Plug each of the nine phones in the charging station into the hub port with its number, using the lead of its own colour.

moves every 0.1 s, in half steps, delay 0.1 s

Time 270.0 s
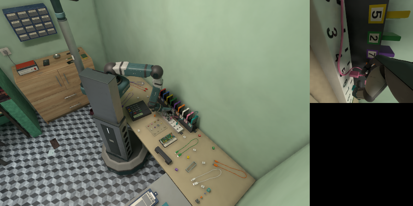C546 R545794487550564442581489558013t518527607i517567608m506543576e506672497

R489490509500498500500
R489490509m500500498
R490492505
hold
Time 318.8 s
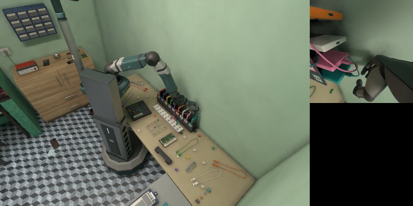C546 R588753469543564437583500556008t518530606i518564608m507543574e498641494

R440428484500504500500
R437444476500506500500
R447460477500506500500
R462472484500504500500
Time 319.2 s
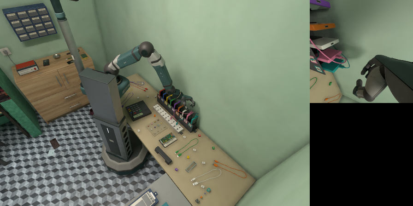C546 R576738468542564435584500554008t518530606i518564608m507543574e488625494

R481486488
hold
R500500498
hold
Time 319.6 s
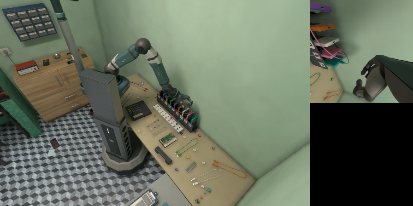C546 R570734465540564434585500552008t518530606i518564608m507543574e484621493

hold
B495500496
B486500490
B476500483
